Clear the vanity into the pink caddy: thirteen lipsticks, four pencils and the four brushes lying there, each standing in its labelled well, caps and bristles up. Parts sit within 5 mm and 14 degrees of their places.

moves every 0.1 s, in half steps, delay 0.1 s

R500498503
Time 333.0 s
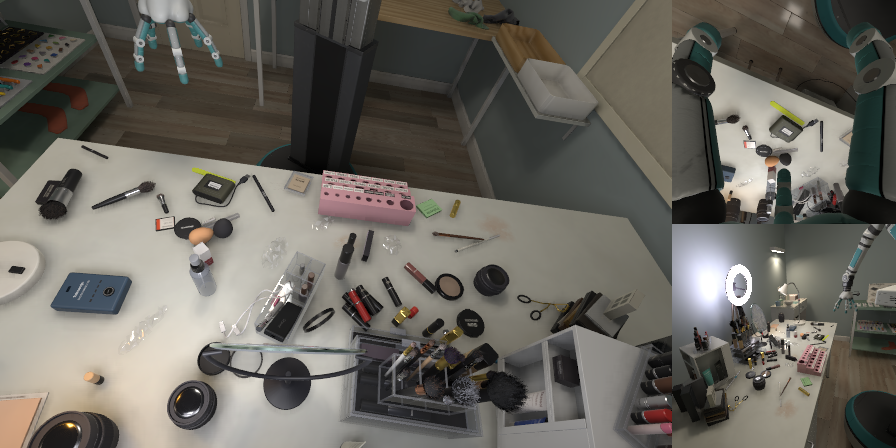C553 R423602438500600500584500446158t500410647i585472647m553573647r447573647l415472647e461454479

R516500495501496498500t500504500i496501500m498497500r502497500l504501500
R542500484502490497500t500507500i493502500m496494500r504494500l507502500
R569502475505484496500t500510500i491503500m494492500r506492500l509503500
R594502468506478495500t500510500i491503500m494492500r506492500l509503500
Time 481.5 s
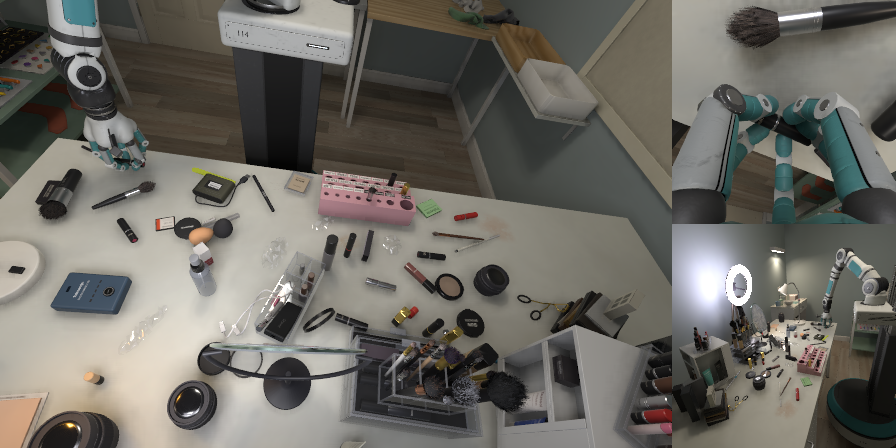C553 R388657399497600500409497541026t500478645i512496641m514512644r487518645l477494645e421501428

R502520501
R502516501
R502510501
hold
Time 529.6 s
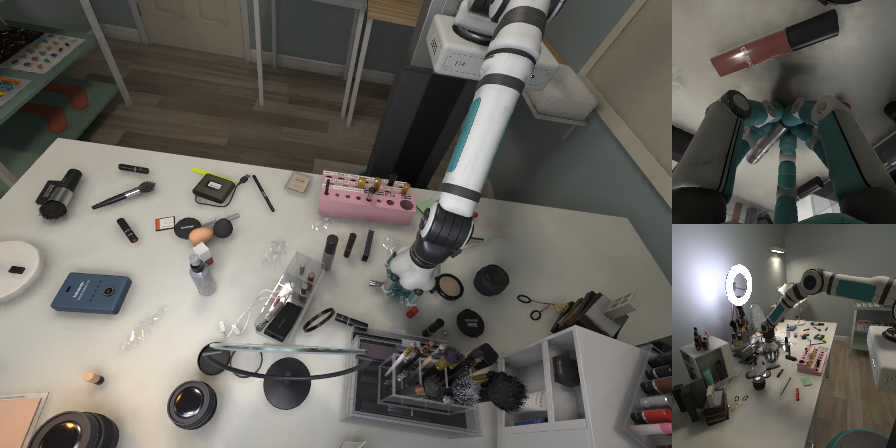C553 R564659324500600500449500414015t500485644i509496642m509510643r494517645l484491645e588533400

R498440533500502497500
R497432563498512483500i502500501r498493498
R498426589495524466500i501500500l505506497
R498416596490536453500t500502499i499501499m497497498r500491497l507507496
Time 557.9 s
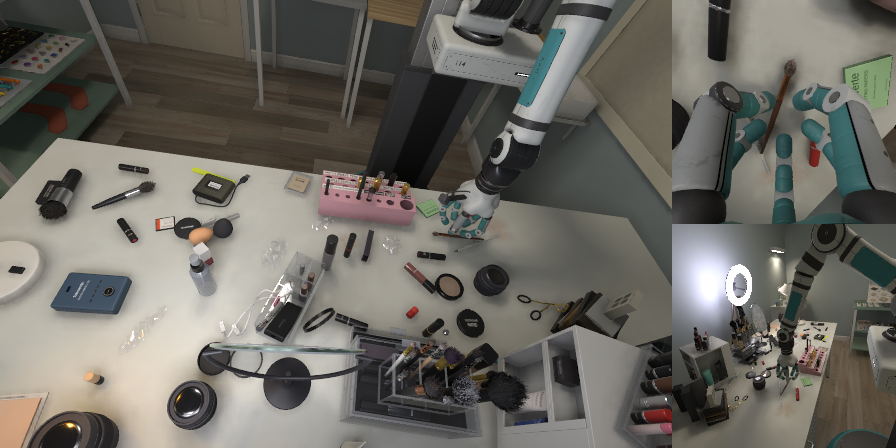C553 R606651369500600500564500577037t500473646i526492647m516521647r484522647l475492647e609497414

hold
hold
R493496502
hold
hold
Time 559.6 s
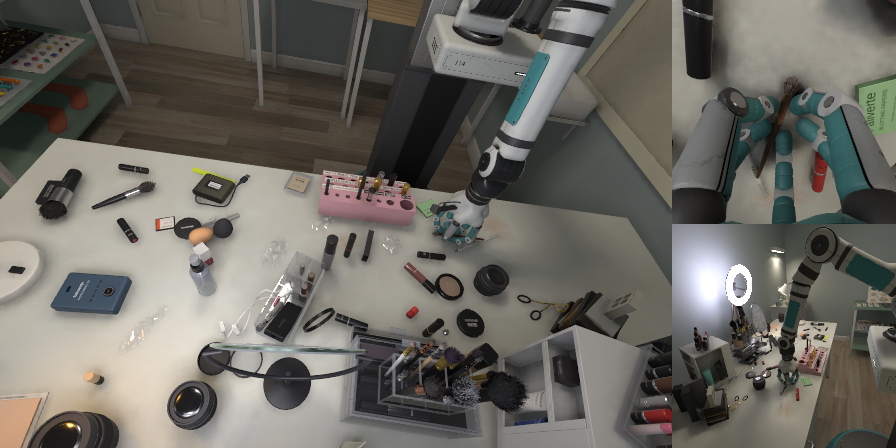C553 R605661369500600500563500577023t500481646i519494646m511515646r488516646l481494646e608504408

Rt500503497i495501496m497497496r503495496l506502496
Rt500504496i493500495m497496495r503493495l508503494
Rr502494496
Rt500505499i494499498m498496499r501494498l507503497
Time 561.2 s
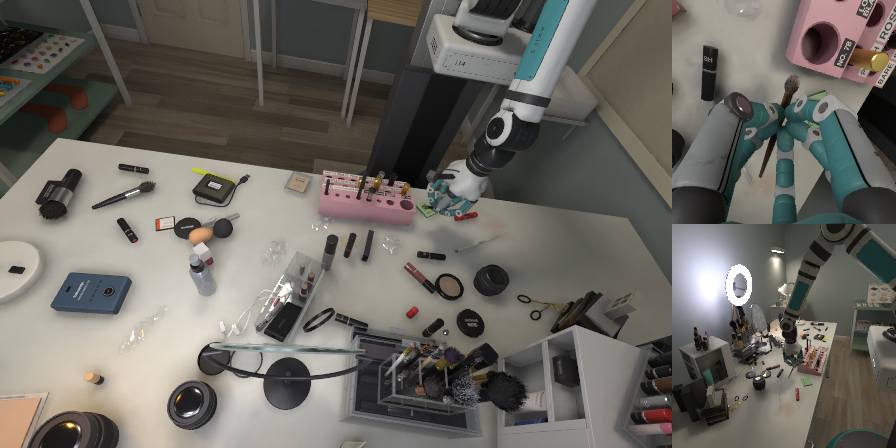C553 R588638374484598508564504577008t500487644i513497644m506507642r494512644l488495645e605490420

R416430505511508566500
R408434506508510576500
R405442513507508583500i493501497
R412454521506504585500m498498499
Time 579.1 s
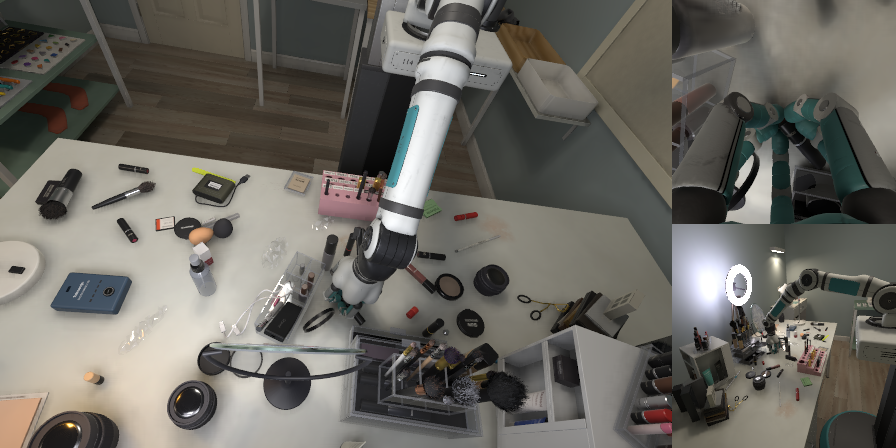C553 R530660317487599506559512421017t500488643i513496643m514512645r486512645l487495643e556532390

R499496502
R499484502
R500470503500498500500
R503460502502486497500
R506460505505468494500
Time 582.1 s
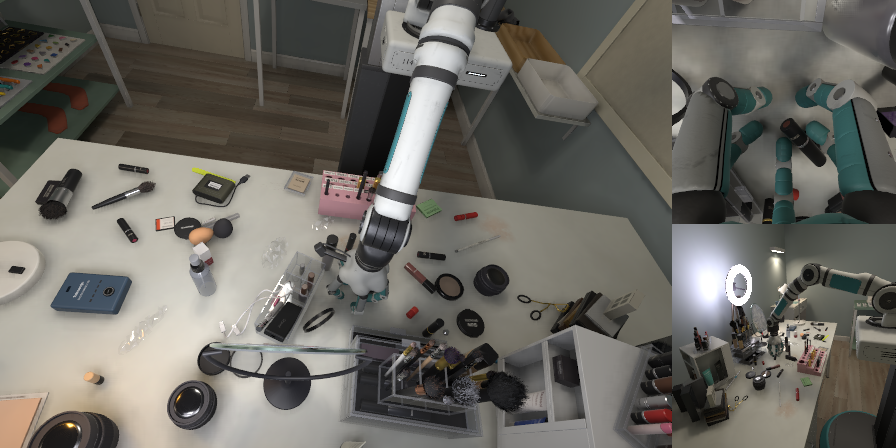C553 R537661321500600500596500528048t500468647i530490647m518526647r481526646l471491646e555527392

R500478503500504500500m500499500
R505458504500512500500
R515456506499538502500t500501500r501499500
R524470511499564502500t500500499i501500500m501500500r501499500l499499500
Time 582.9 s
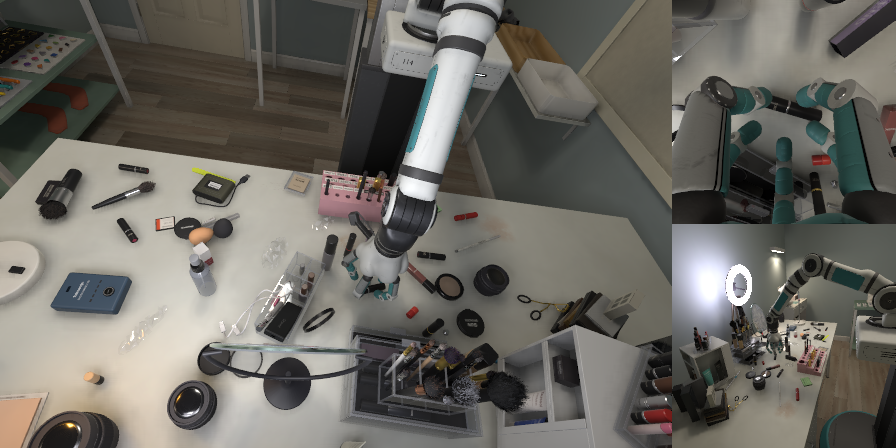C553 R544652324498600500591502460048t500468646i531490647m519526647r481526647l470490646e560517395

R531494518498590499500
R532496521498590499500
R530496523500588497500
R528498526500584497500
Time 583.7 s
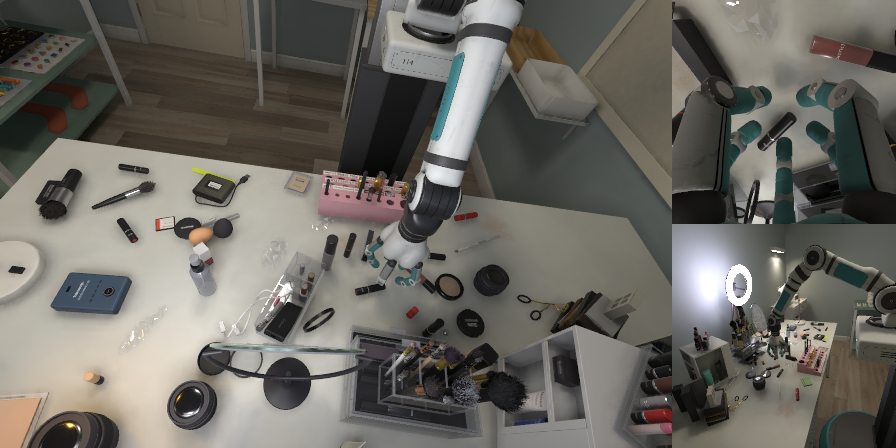C553 R556651333500600500499500400048t500467646i531490647m518526647r481526647l470490646e565510397

hold
hold
R501502486500500500500
R502510471
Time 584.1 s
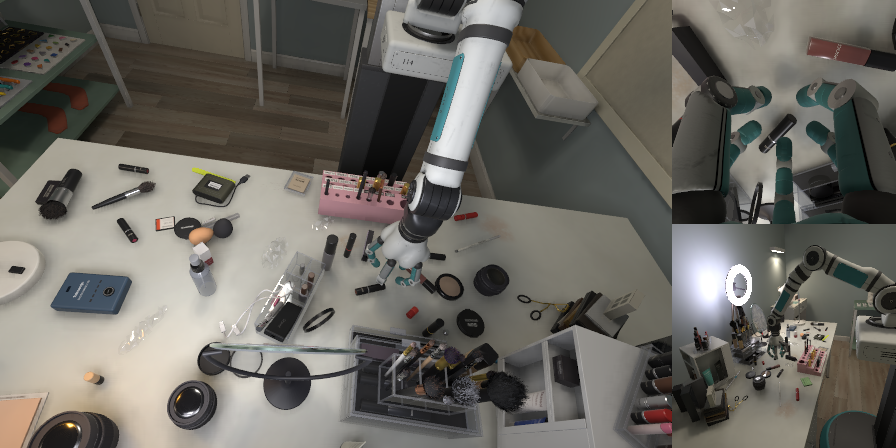C553 R557651332500600500497500400048t500467646i531490647m518526647r481526647l470490646e566510397

R503524472
R502534484
R500536493
R500532500
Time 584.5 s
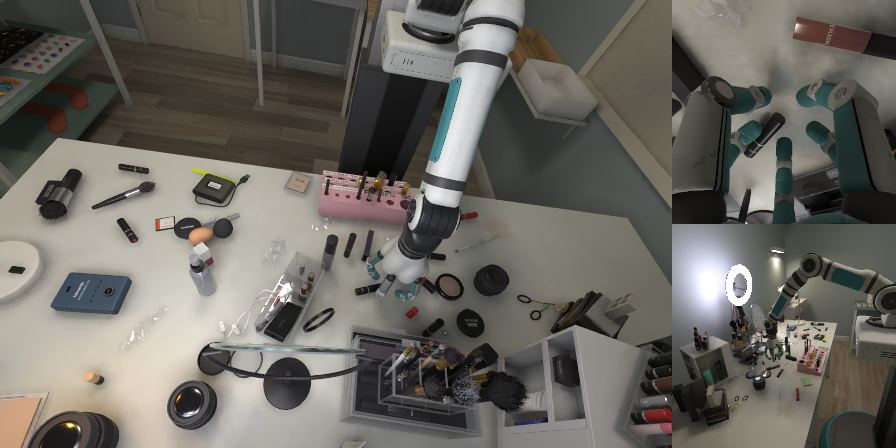C553 R557658327500600501497501400048t500467646i531490647m518526647r481526647l470490646e566517393

R500518503
R499504502
Rt500503500i497501500m498497500r502497500l503501500
Rt500507500i493502500m496494500r504494500l506502500
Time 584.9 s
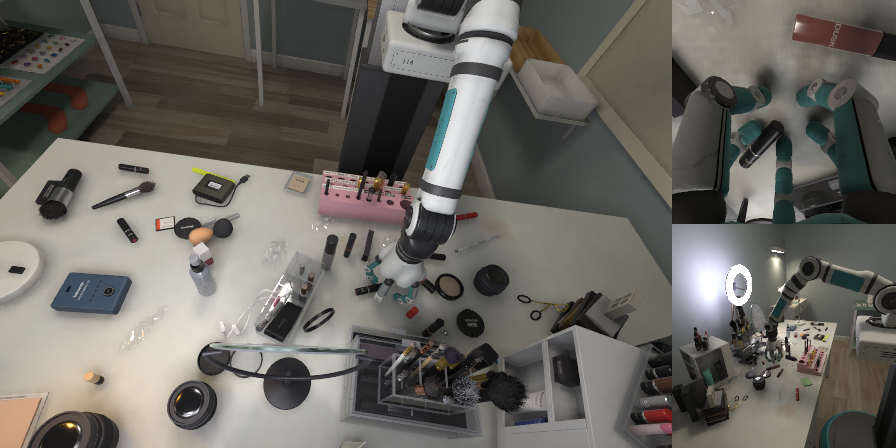C553 R557661327500600500497500400047t500468647i531490647m518526646r482525647l470490646e566520392

Rt500510500i490503500m495492500r506492500l509503500
Rt500511500i489503500m494491500r507491500l511504500
Rt500501499i498500499m499499499r501499499l502501499
Rt500500498i497501497m498497497r502496497l504502497
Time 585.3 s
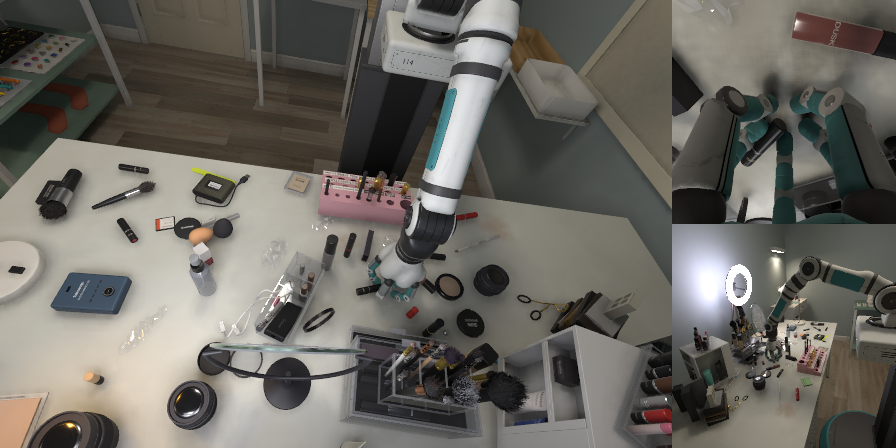C553 R557661327500600500497500400027t500479646i520493647m513517646r488519647l478492647e566520392

Rt500502497i494502495m496495495r503493495l507504495
Rt500505497i493503496m495494496r504491495l508504495
Rt500505498i494502497m496494497r504491496l508505496
Rm498497499
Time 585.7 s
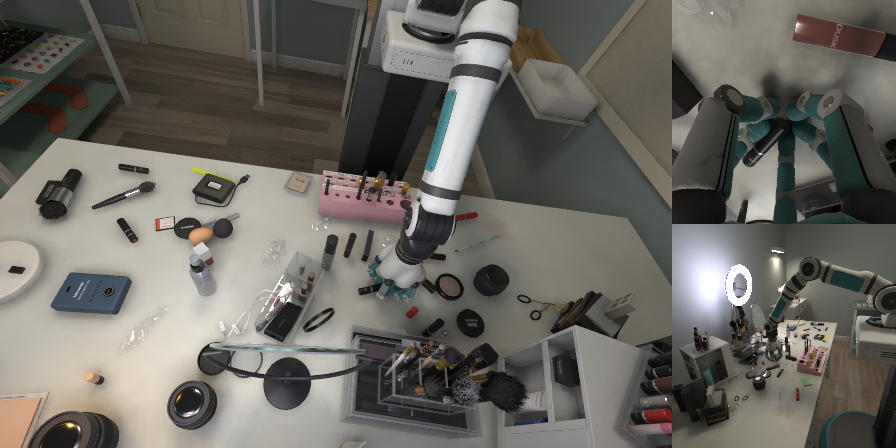C553 R557661327500600500497500400020t500481643i515495642m509513642r492517644l482491644e566520392

hold
Ri499500500
hold
hold
Rr499494498
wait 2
R499482502
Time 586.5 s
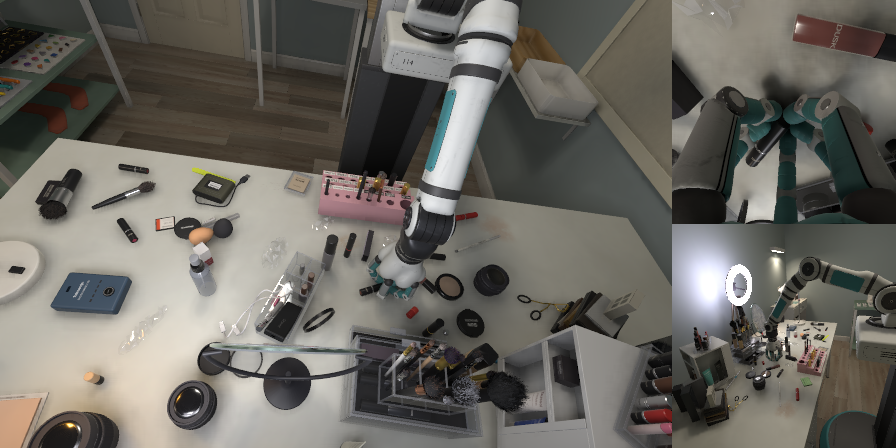C553 R557661327500600500497500400016t500483643i513496641m508511642r494516643l483490644e566520392

R498462503
R493442502
R489426504
R483408510
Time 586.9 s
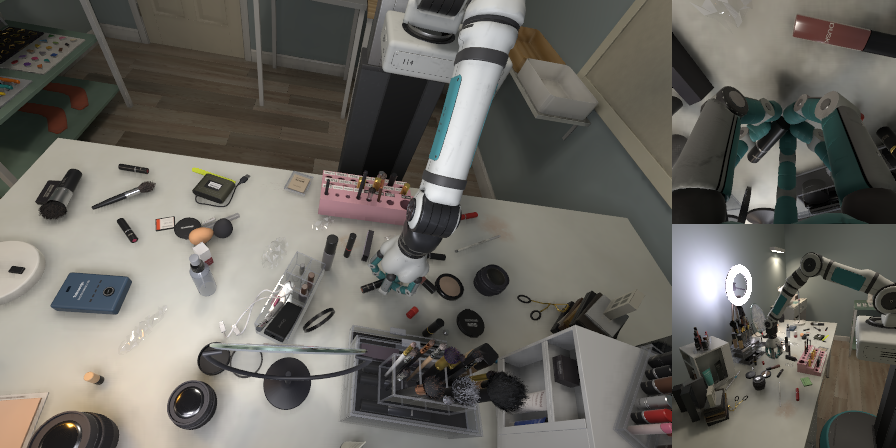C553 R557654327500600500497500400016t500483643i513496641m508511642r494516643l483490644e566515394

R475396516501502498500
R468398536502508491500
R462410557502516481500
R457424578498530466500
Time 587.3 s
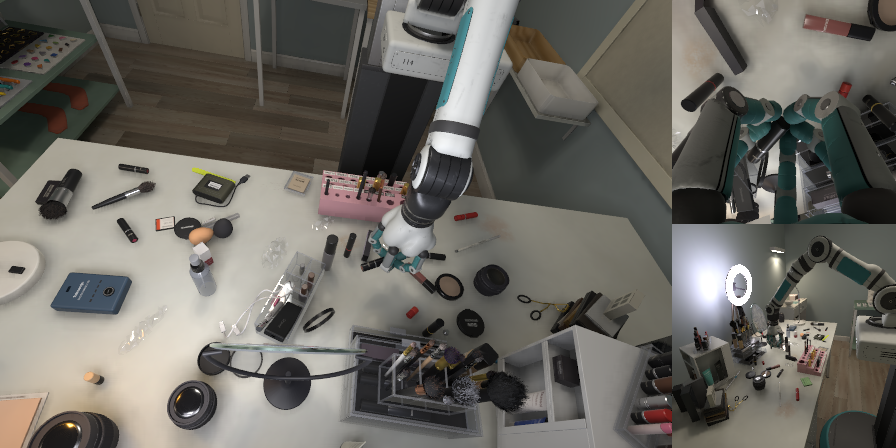C553 R552633331503600500495500400016t500483643i513496641m508511642r494516643l483490644e563500404

R453436592492540454500
R451444595483550450500
R450450590476558449500
R447464590474564448500
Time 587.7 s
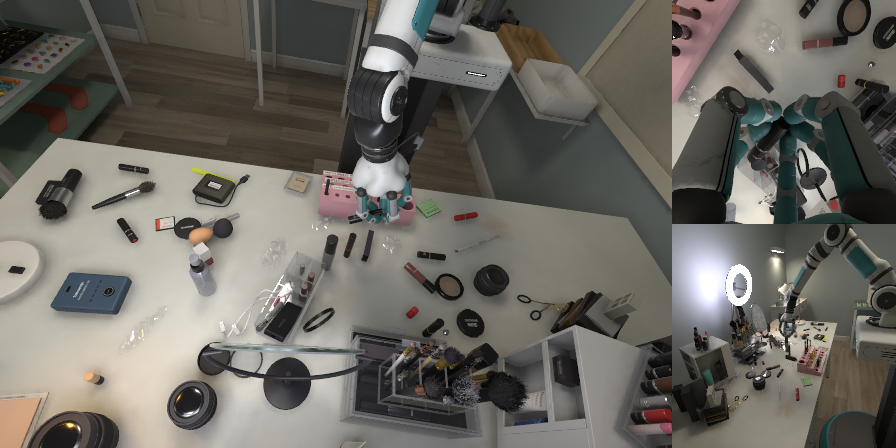C553 R543618349532594488466500406016t500483643i513496641m508511642r494516643l483490644e552485421

R450480593475566446500
R460498593476564442500
R471512591475560436500
R481520586473556432500
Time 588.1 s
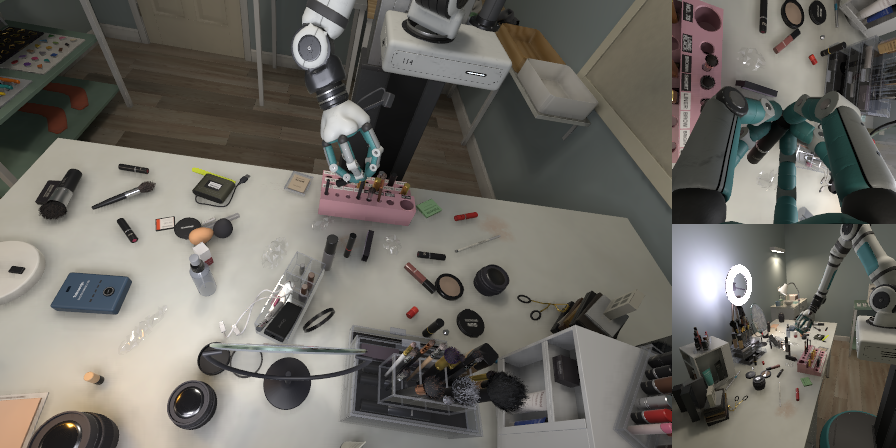C553 R533612369552570450426507433016t500483643i513496641m508511642r494516643l483490644e538482437

R488524579471554436500
R492532567473546450500
R496542555478534466500
R508552539489520482500
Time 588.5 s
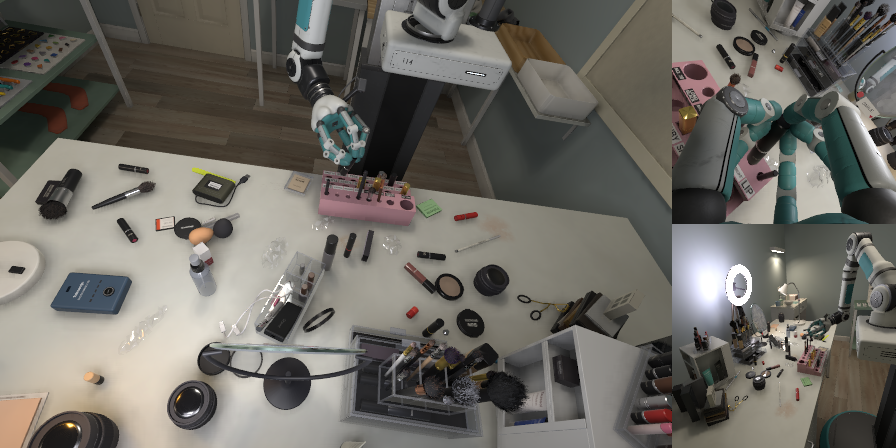C553 R529617385549531418414534462016t500483643i513496641m508511642r494516643l483490644e514497444

R516556525
R515550516500500500500
R510542510
R505524506
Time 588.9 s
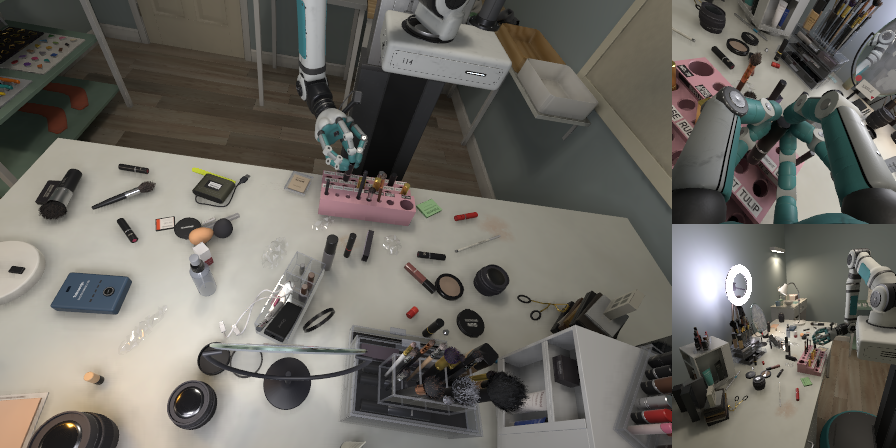C553 R531628391543523413414540468016t500483643i513496641m508511642r494516643l483490644e503512446

hold
hold
hold
R502500501
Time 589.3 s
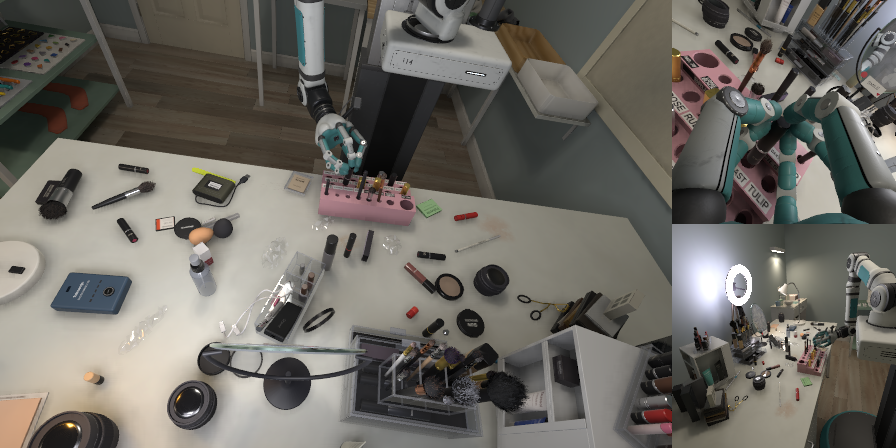C553 R531631392543523413414539468016t500483643i513496641m508511642r494516643l483490644e501515446

hold
R502510501503500500500
R500522500507502498500
R502520497
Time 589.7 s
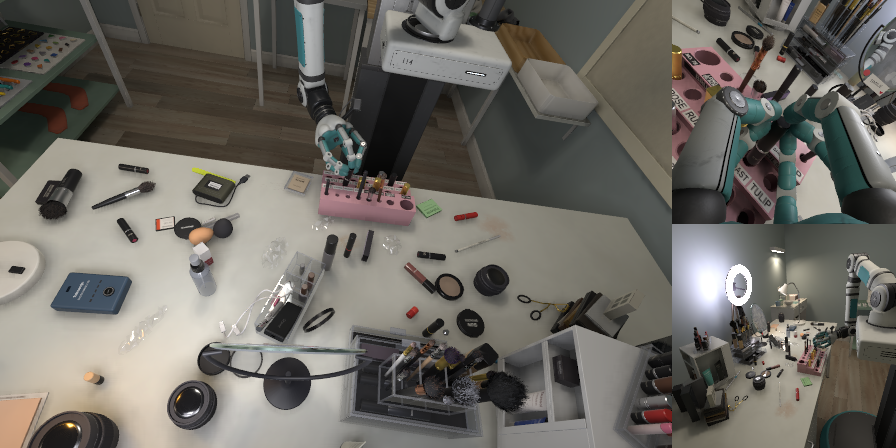C553 R531633392543524413414540468016t500483643i513496641m508511642r494516643l483490644e501516445

R505510494
R505506494
R502506497
R500506500502500501500
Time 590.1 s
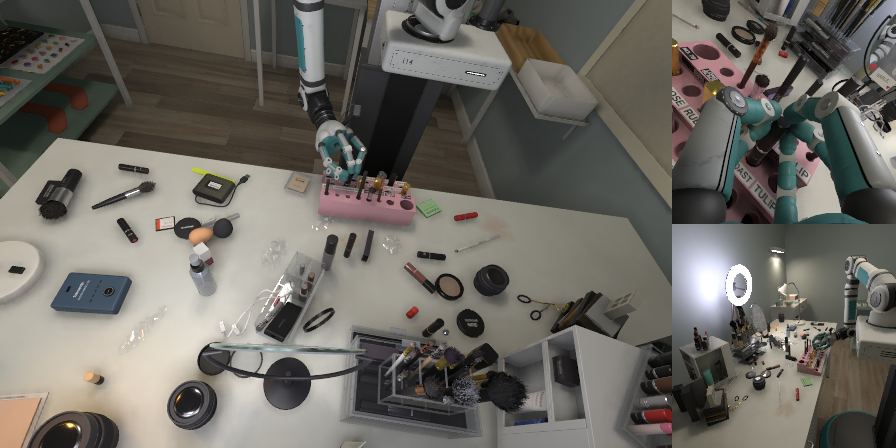C553 R532636391543525413414541469016t500483643i513496641m508511642r494516643l483490644e501519444

R499504504505500504500
R498504509511500506500
R496506512515500506500
R497506510517500508500
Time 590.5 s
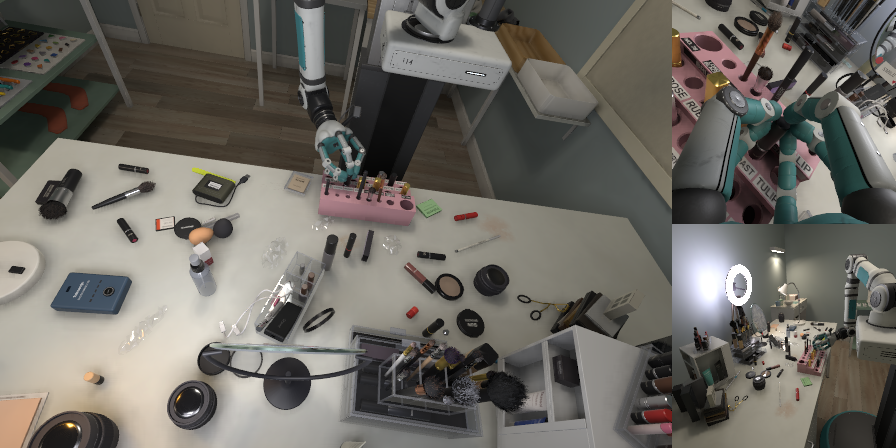C553 R531638392542531415413541472016t500483643i513496641m508511642r494516643l483490644e501517444

R500506507517500508500
R500510503514500508500
R500514500511500506500
R503510500508498503500
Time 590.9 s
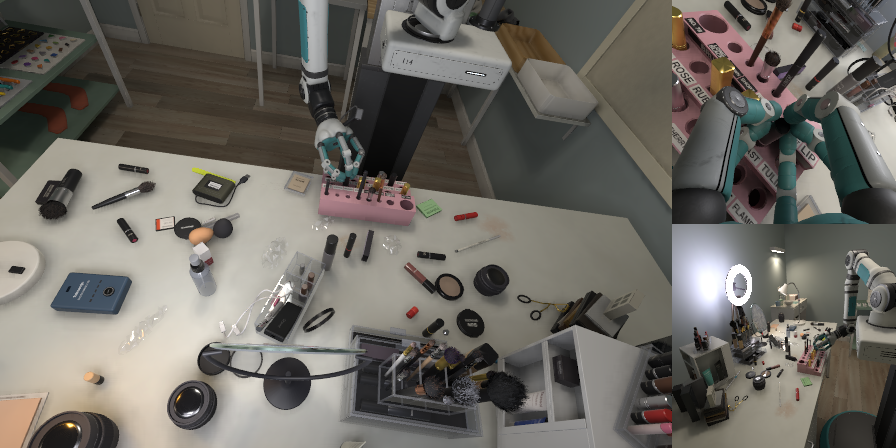C553 R531641393540544419411539477016t500483643i513496641m508511642r494516643l483490644e504512443

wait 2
Rr499495498l503505498
Rr500498499l501502499
Rm500501500r499500500l499500500
Rt500499500i501500500r499501500
Rt500498500m501501500l499500500
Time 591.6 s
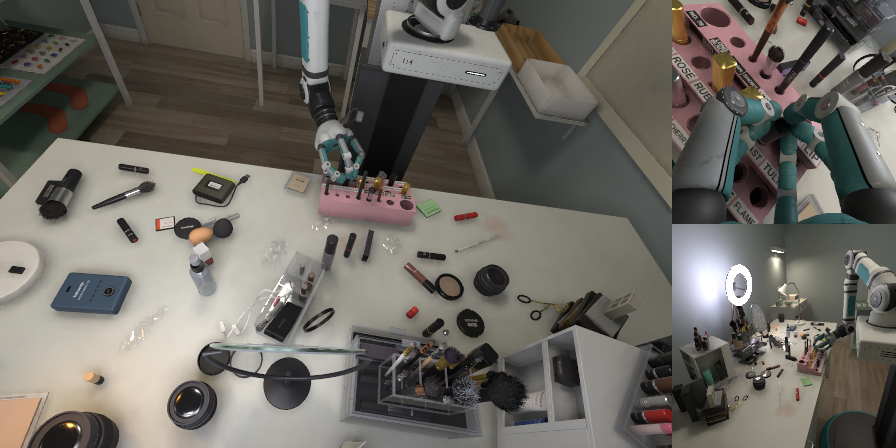C553 R531641393540545420411538477016t500483643i513496641m508511642r494516643l483489644e505512442

Rt500498500i502499500m501501500r499501500l499500500
Rt500497500i503499500m502503500r497502500l497500500
Rt500494501i508497502m505507502r493506501l492500501
Rt500492502i511497503m506509503r491506502l490501502
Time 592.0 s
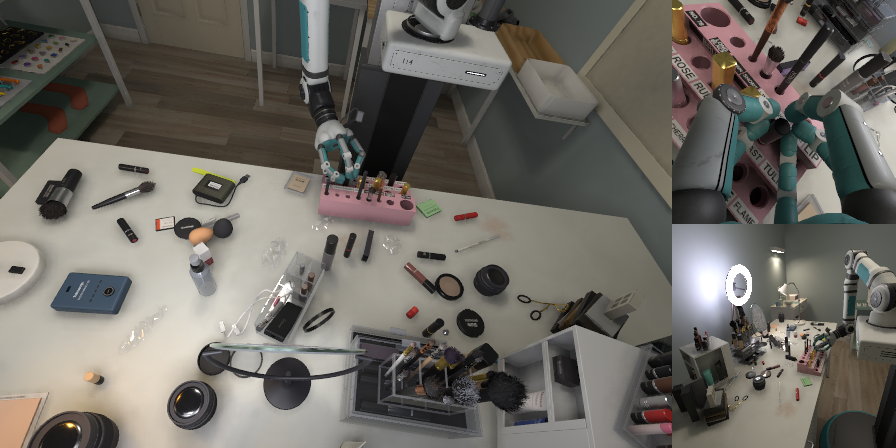C553 R531642393540545420411538477022t500480643i515495641m510514642r492518643l481489644e505512442

Rt500493503i511497504m506508504r492505503
Rt500495503m504506503l496501502
Rt500497502i505498503m503504502
Rt500498501r498501501l499501501
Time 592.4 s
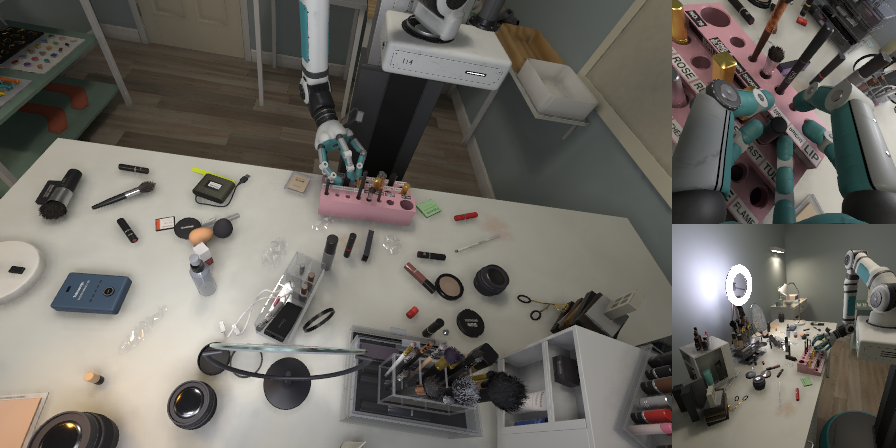C553 R531642393540545420411538477041t500471646i526492645m516523646r484524646l472490646e505512442

Ri502499501
Rt500499500
hold
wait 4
R495482514
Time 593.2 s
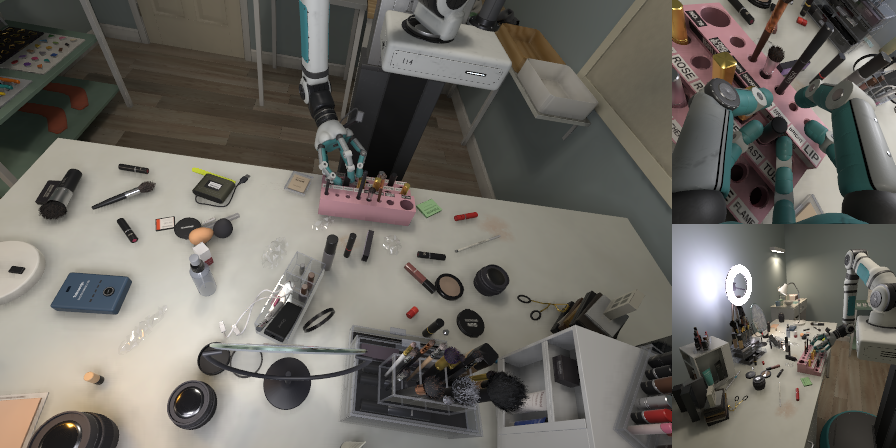C553 R531642393540545420411538477044t500470647i529491647m517524646r482525647l471490647e505512442

R489464524
R493450520
R505440504t500502500i498501500m499499500r501499500l502501500
R521422486500498500500t500506500i495502500m497496500r503496500l505502500
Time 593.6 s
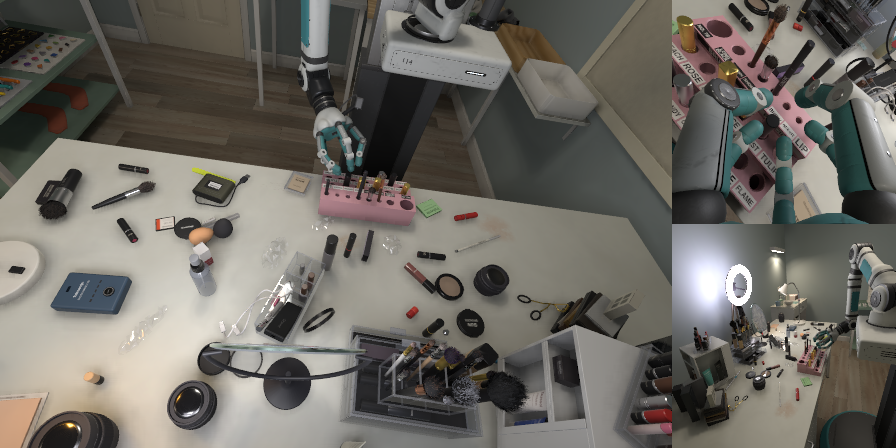C553 R529633396540545420411538477044t500470647i529491647m517524646r482525647l471491647e507505447

R540408470500496503500t500509500i492503500m495493500r505493500l508503500
R559412455500484513500t500510500i490503500m494491500r506491500l510503500
R573422443499470524500t500511500i489504500m493491500r507491500l511503500
R583442430497454538500t500505500i494502500m497496500r503495500l506502500
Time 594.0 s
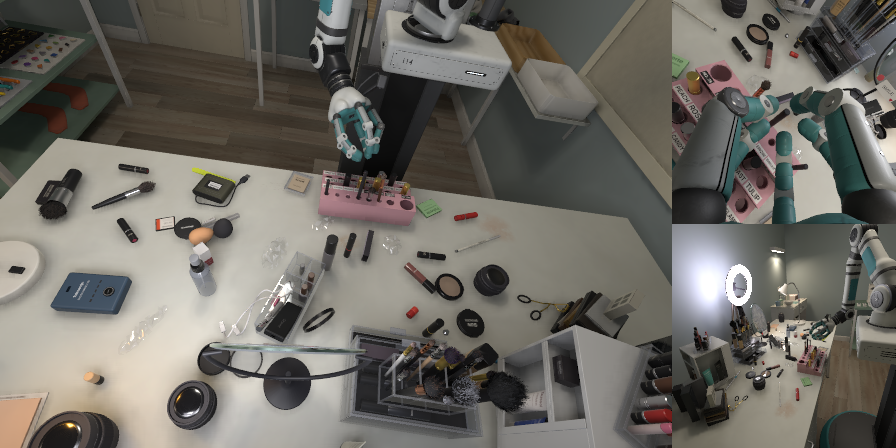C553 R542613387545550426411529466022t500482647i519494647m511516647r488516647l481494647e532482445

R587460421492442547500t500505499i494502499m497495499r504495499l506502499
R587476415489434552500i496501498m498497498r502497498l504501498
R585486411486430552500t500506497i492502496m495493496r505494496l508502496
R583498407483426550500t500501500i499500500m499499500r501498500l502501500
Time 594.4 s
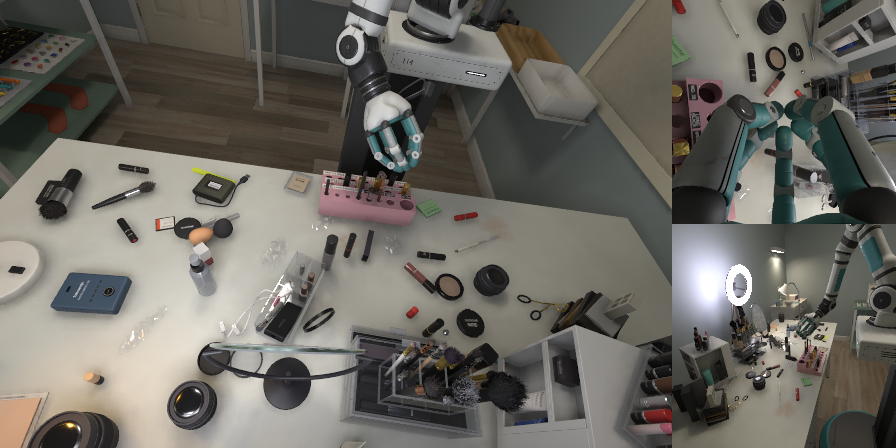C553 R559607371553563444428498430012t500486646i513496646m508512646r491512646l487496646e549475440

R581510406481424548500t500501499i498501499m499499499r501499499l502501499
R578522403481424546500i498501499m499499499r501499499l502501499
R577528405482426541500t500498501i501500501m501502501r499501501l499500501
R574538408481430538500t500501500i497501499m499498500r501498500l502501499
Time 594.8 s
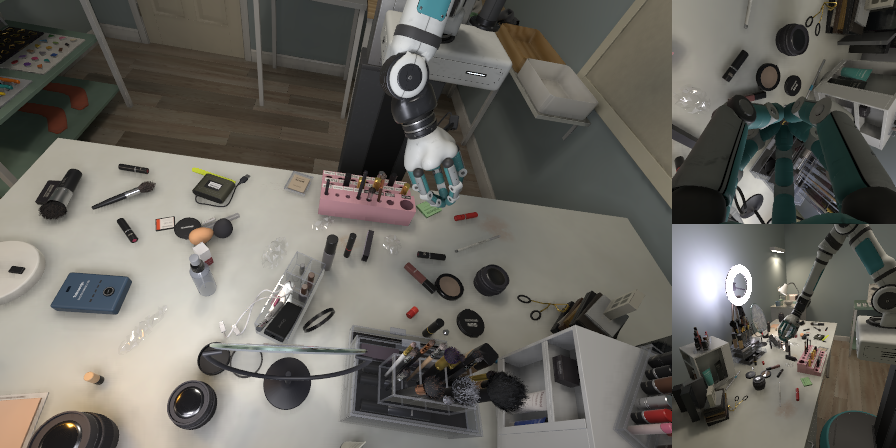C553 R577611350554577466484470406009t500487645i511496645m507510645r493510645l489496645e560478429

R573544410480434537500t500503499i495501498m498497498r503496498l505501498
R573544413481438536500t500507497i491503495m495492495r506492495l509503495
R577544415480440533500t500499501i502499501m501501501r499501501l498500501
R581542419478446529500t500500501i499500500m500500501r500499500l501500500
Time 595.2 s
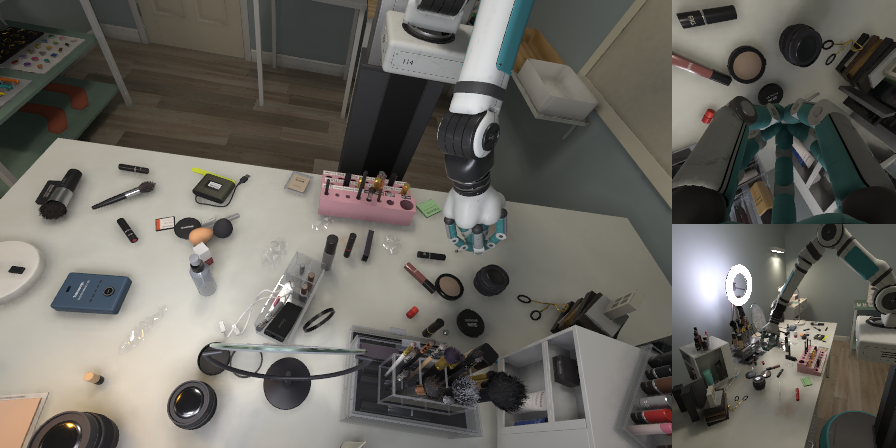C553 R594621330545587480541460418006t500489645i510497645m507509644r494509645l490497645e570489412

R585540421478450526500t500499501i502499502m501501502r499501502l498499502
R588538426480456523500i501500501l499500501
R590538430483464520500
R588536436486474512500
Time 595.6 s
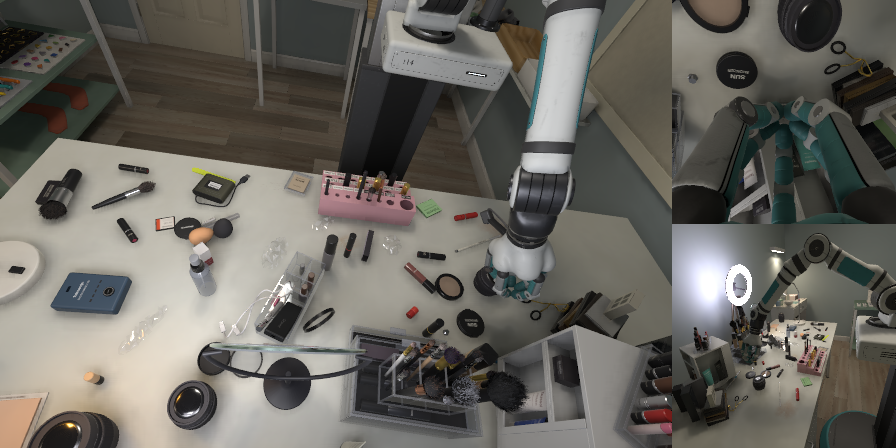C553 R614631312534592482575462446010t500487647i512496647m508511647r492511647l488496647e583503401

R581532446491486506500
R560524460495496504500
R539516474
R518508489
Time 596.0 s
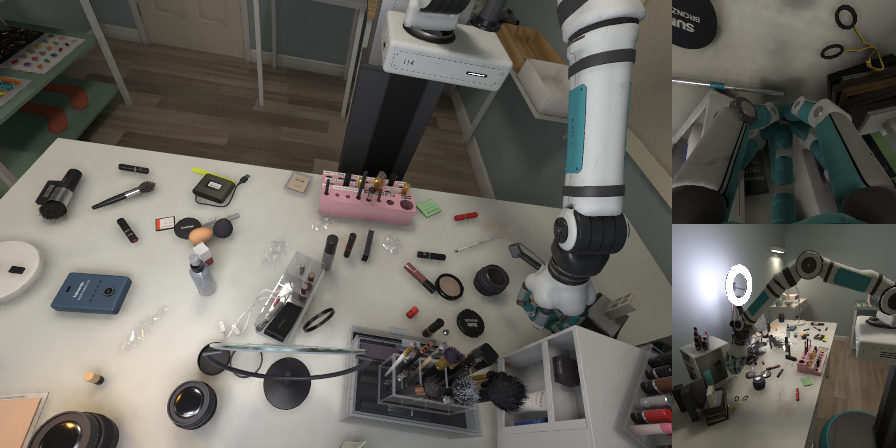C553 R630638301531593480582464456010t500487647i512496647m508511647r492511647l488496647e593517394

R504500498
hold
hold
hold
hold
